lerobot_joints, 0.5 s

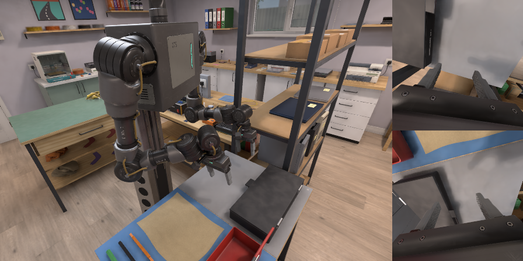R joints -14 2 -24 127 -8 -100 -37, 316 -107 145, 19 13 -97, -92 38 -13, 80. L joints -6 2 -18 116 -2 -100 89, 379 155 115, 16 -5 -99, -92 36 -16, 70. Torso joints 940. Base. Camera 463 -688 706, -34 80 -49, 93 37 -4
{"right_j1.pos": -13.7, "right_j2.pos": 1.9, "right_j3.pos": -24.4, "right_j4.pos": 127.1, "right_j5.pos": -8.1, "right_j6.pos": -100.5, "right_j7.pos": -36.9, "right_grip.pos": 72, "left_j1.pos": -5.9, "left_j2.pos": 1.7, "left_j3.pos": -18.1, "left_j4.pos": 115.7, "left_j5.pos": -2.4, "left_j6.pos": -100.2, "left_j7.pos": 89.1, "left_grip.pos": 64, "t1.pos": 940.3, "forward.pos": 0.0, "left.pos": 0.0, "turn_left.pos": 0.0}

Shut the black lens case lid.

{"done": true}
